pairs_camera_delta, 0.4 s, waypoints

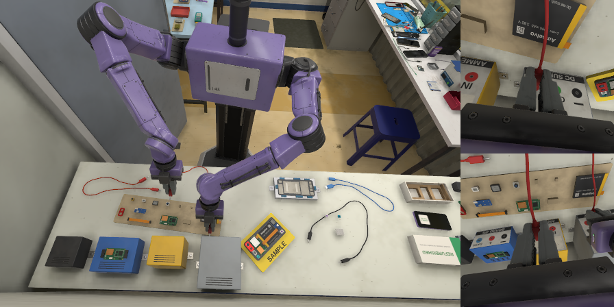R -208 126 790, -5 75 66, 100 4 3, 11. L -75 273 842, -5 81 58, 100 4 3, 11. Base. Camera 931, 4 -51 -86

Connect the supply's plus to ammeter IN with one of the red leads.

R: position x=+0 y=+0 z=+0 grip=-11 | L: position x=+0 y=+21 z=-2 rotation rx=-0.3 ry=-0.2 rz=+0.2 grip=-11 | base forward=+0 left=+0 turn_left=+0.0
